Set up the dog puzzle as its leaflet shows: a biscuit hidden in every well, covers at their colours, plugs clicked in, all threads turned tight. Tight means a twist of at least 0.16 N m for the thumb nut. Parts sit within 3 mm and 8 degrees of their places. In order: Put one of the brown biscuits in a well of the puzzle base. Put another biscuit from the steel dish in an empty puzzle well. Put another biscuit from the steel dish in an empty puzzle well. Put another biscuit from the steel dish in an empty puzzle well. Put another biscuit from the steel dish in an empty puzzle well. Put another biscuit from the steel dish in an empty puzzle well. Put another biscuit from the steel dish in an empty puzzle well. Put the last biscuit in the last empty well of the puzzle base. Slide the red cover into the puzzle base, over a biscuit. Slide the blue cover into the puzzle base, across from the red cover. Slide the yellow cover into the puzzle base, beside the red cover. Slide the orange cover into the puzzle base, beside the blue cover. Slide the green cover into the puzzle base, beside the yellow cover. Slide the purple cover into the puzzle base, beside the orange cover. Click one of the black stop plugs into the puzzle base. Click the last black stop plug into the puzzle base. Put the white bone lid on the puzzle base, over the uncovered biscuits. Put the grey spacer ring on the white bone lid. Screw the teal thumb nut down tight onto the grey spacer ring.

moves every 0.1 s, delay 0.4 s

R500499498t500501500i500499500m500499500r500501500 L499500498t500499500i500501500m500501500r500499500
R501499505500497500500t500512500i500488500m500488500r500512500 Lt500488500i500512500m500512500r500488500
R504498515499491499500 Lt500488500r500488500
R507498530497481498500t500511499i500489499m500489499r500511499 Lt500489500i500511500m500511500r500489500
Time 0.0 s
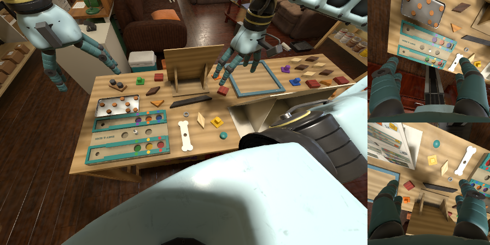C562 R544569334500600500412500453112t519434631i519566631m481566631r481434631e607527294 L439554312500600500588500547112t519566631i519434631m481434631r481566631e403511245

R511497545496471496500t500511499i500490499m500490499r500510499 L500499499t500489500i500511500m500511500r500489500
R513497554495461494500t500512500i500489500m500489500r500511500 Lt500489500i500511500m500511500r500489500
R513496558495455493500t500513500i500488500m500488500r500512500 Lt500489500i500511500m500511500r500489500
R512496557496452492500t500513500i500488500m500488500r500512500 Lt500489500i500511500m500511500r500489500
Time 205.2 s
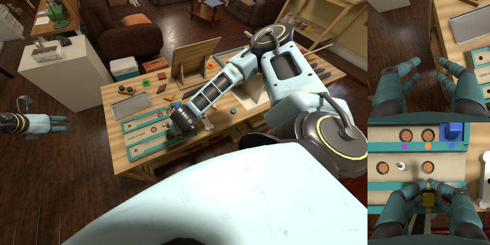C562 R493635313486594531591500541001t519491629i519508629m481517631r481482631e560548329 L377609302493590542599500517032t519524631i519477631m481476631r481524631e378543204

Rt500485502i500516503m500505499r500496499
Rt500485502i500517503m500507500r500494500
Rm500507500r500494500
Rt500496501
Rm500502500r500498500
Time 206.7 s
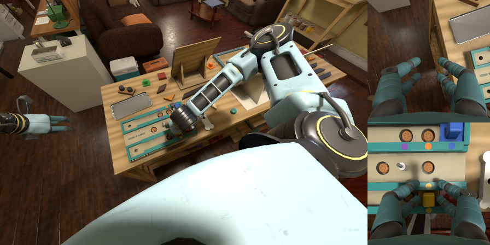C562 R493634313486594531591500541032t519476631i519524631m481524631r481475631e560548329 L377609302493591542599500517032t519524631i519477631m481476631r481524631e379542204

R539449538502510500500
R544451544502511500500
R547452547502513500500
R548453549503514500500
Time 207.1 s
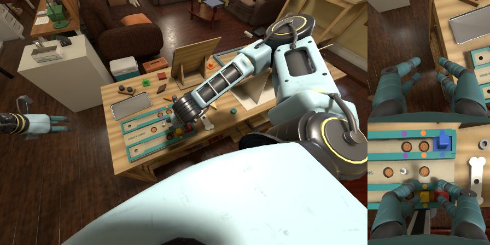C562 R497621318486594533593500538032t519476631i519524631m481525631r481475631e571541327 L377609302493591542599500517032t519524631i519477631m481476631r481524631e379542204

R548453549503514500500
R548453549503515500500
R548453548504516500500
R549453548504516500500
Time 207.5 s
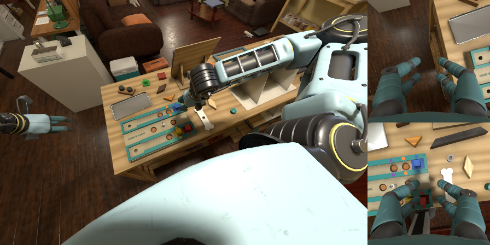C562 R512605334490593536597501525032t519476631i519524631m481524631r481475631e592539315 L377609302493590542599500517032t519524631i519477631m481476631r481524631e378543204

R550454547504517499500
R554455544504517499500
R558458540504517499500
R565463532504517499500
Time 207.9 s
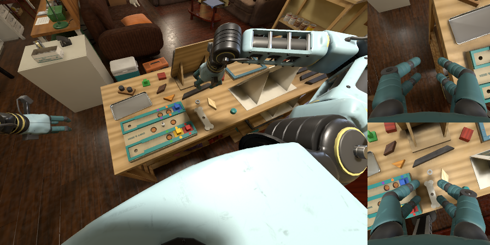C562 R527589350496591541600501508032t519476631i519524631m481524631r481475631e603542306 L377609302493590542599500517032t519524631i519477631m481476631r481524631e378543204

R571468524504517499500
R577475514503517498500e513519479 Le499500501
R580482505503517498500e514524475
R581489497503517498500e513530472
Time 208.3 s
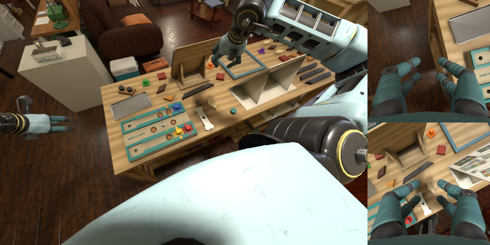C562 R546575364504590544599501489032t519476631i519524631m481524631r481475631e607544300 L377609302493591542599500517032t519524631i519477631m481476631r481524631e378542204

R582495490503517498500
R582498485503516498500
R582500483503515497500
R581501482502515497500
